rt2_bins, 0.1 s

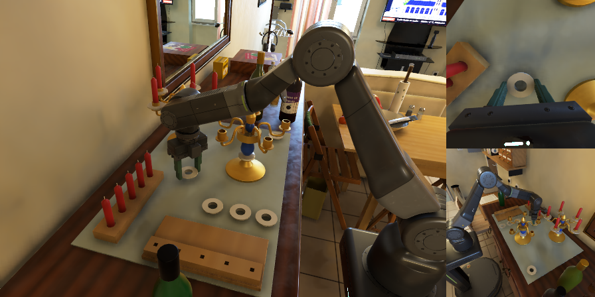R 658 -124 31, 1 0 -100, -60 -80 0, 57. Base. Camera 408 521 563, 18 -82 -54, -97 -25 4

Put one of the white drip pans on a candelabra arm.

0 128 128 144 128 128 128 129 128 128 128
